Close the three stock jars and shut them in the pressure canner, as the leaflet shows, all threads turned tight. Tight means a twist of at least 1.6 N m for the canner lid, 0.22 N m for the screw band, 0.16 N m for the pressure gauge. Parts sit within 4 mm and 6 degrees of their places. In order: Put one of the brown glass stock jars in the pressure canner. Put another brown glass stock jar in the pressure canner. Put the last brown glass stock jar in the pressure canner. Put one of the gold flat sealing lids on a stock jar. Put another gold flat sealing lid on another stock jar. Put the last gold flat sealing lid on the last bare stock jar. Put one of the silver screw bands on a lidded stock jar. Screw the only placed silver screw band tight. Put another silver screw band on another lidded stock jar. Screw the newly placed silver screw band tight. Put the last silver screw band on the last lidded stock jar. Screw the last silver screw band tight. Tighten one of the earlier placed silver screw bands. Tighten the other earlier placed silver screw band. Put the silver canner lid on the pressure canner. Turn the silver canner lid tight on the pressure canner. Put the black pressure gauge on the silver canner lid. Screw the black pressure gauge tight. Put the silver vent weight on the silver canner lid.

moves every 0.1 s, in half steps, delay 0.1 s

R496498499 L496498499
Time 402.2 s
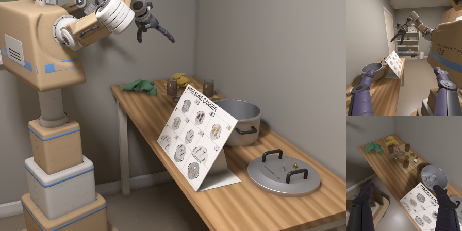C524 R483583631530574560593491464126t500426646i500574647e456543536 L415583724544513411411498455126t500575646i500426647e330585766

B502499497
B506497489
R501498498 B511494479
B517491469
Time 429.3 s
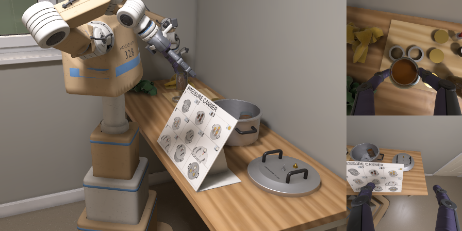C524 R509583528565574516533491406126t500426646i500574647e419543488 L519659756529594518550500414055t500536646i500465646e457572766

L567464422500536500500t500479495
L566464420500536500500i500529492
L565466418498536499500
L564468413498538499500e583482473
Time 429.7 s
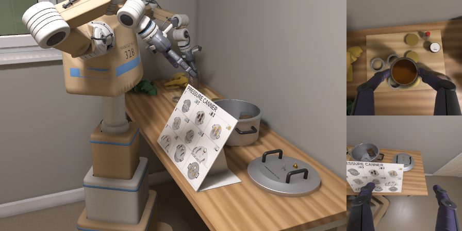C524 R509583528565574516533491406126t500426646i500574647e419543488 L534652738533594509526501403055t500536646i500465646e474570763

L561468411500538500500e580478466
L559468409500538500500e574476464
L553470408498540499500e574478457
L551472404500540497500
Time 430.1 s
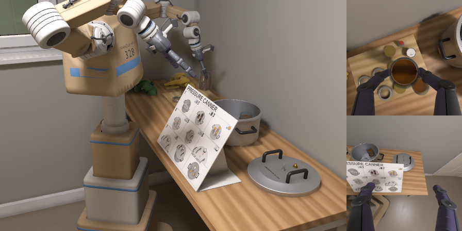C524 R509583528565574516533491406126t500426646i500574647e419543488 L546647721533594501500501400055t500536646i500465647e488567757

L548474404500540497500
L544474403498542499500
L539474403500542500500
L537476399500540500500
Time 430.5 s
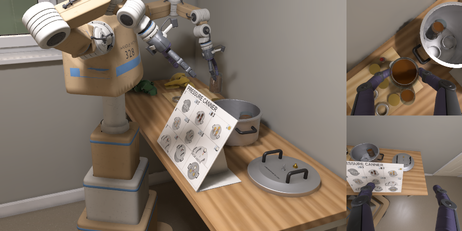C524 R509583528565574516533491406126t500426646i500574647e419543488 L559642696532594489465500406055t500536646i500465647e505562743

L534476397498542499500
L529478396498542499500
L523480394498542499500
L519484393498542499500e540486418
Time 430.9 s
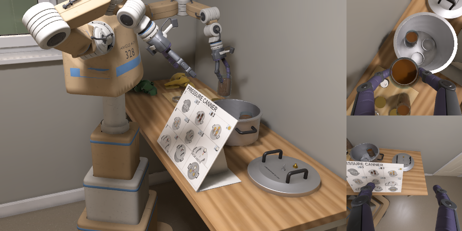C524 R509583528565574516533491406126t500426646i500574647e419543488 L566638673526594479438500422055t500536646i500465647e516560727

L514486393498544499500
L510490392498542499500
L505496396498540499500e523482401
L501502405500536497500e514474404
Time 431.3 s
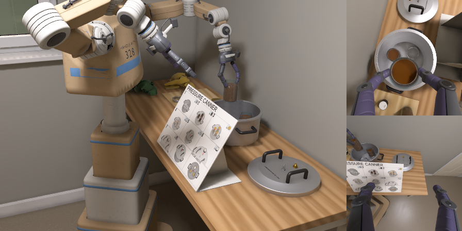C524 R509583528565574516533491406126t500426646i500574647e419543487 L569637648518594471416499446055t500536646i500465647e523557707

L498508423500530497500e507480414
L499516450498520499500e503492436
L497520473498512499500e503506461
L496510492e502506480
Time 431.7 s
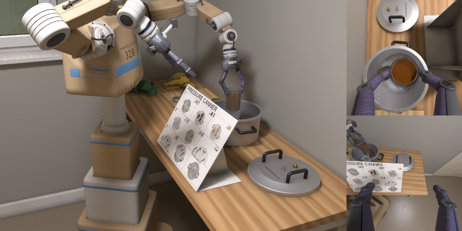C524 R509583528565574516533491406126t500426646i500574647e419543488 L569640633512594468407500464055t500536646i500465647e524554693

hold
L498496503500500500500
hold
hold
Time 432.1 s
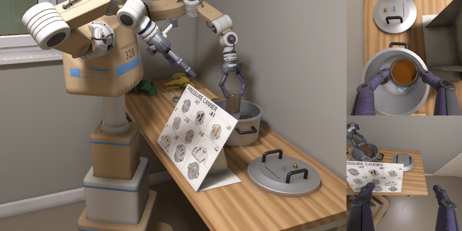C524 R509583528565574516533491406126t500426646i500574647e419543488 L569642632512594468406500465055t500536646i500465647e524554692

L498516503
L499538504
L502560504
L502574504
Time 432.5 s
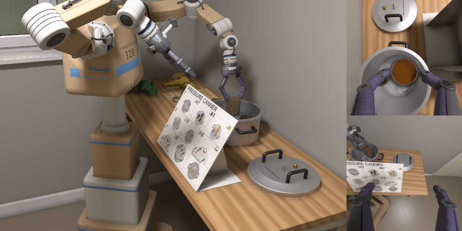C524 R509583528565574516533491406126t500426646i500574647e419543488 L569648632512594468406500465055t500536646i500465647e525560691

L498580503
L496572502
L498552503
L496536502
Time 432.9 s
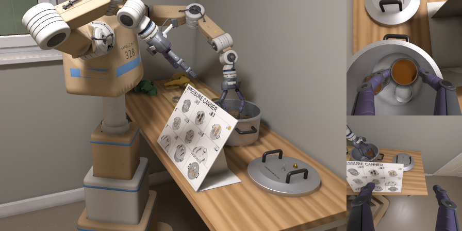C524 R509583528565574516533491406126t500426646i500574647e419543488 L570665632511594468406500465055t500536646i500465647e525570687

L498516503
hold
hold
hold
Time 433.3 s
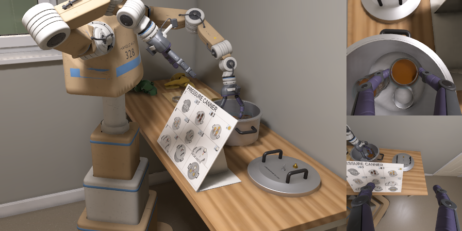C524 R509583528565574516533491406126t500426646i500574647e419543488 L570669632512594468406500465055t500536646i500465647e525572686

L498496503
L498502503
L496506502
L496506502
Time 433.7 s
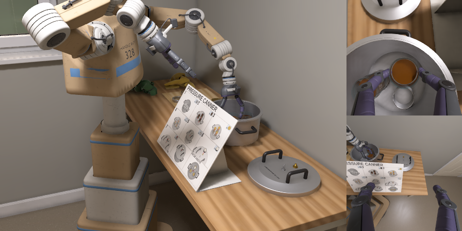C524 R509583528565574516533491406126t500426646i500574647e419543488 L570670632512594468406500465055t500536646i500465647e525573686

L496506502
L498506503
L498506503
L498506503
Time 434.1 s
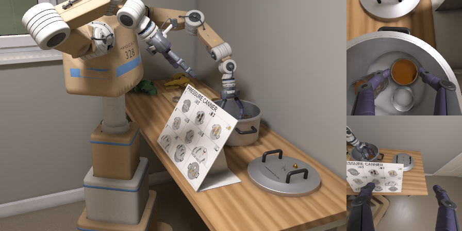C524 R509583528565574516533491406126t500426646i500574647e419543488 L570673632512594468406500465055t500536646i500465647e525575685

L498506503
L498506503
L498506503
L496506502
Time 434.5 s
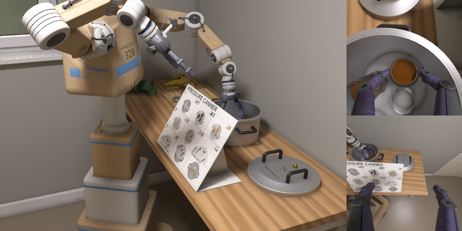C524 R509583528565574516533491406126t500426646i500574647e419543488 L570675632512594468406500465055t500536646i500465647e524577684

L496506502
L498494503
hold
hold
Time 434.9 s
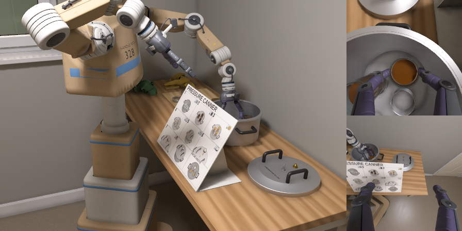C524 R508583528565574516534491406126t500426646i500574647e419543488 L569676632512594468406500465055t500536646i500465647e524577684

hold
hold
hold
L496498502t500481496i500526493
Lt500492499i500512498
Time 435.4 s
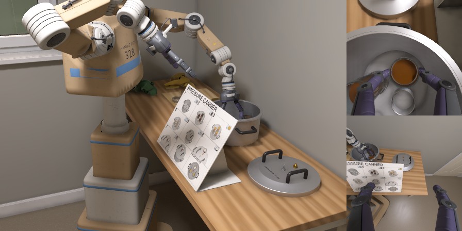C524 R509583528565574516533491406126t500426646i500574647e419543488 L570676632512594468406500465055t500536646i500465646e524577684

L498496503t500501500i500499500
Lt500502500i500497500
Lt500504500i500496500
Lt500510500i500489500
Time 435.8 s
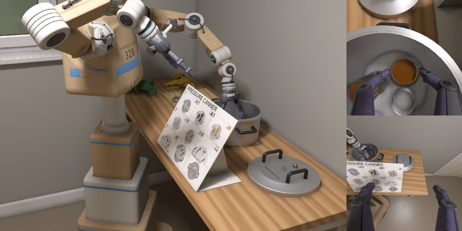C524 R509583528565574516534491406126t500426646i500574647e419543488 L570676632512594468406500465061t500539646i500462647e524577684

Lt500511500i500490500
Lt500507500i500493500
Lt500501500
hold
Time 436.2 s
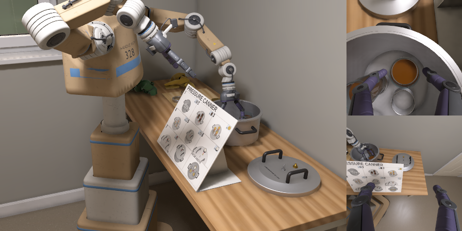C524 R509583528565574516533491406126t500426646i500574647e419543488 L570676632512594468406500465078t500548646i500453647e524577684

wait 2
L496496502
L496482502
L498464503
L493450510500498500500
L488442521500494500500
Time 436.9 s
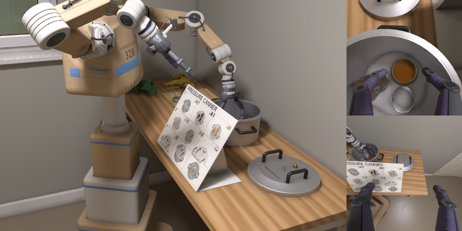C524 R509583528565574516533491406126t500426646i500574647e419543488 L569671632512594468406500465078t500548646i500453647e525571687

L476444542502488501500
L461450566505480503500
L451462583505474503500
L445472591505470503500e485462577
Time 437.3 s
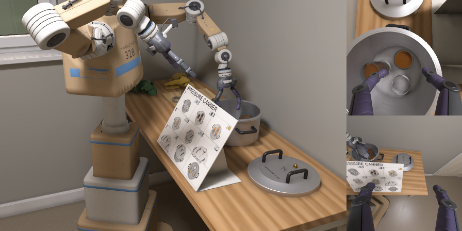C524 R509583528565574516534491406126t500426646i500574647e419543488 L564660643515595472411501454078t500548646i500453647e524560702

L444480597507468505500e480466574
L444488597505468506500e476490579
L443492599505468506500e470510591
L443496599505468506500e465520588
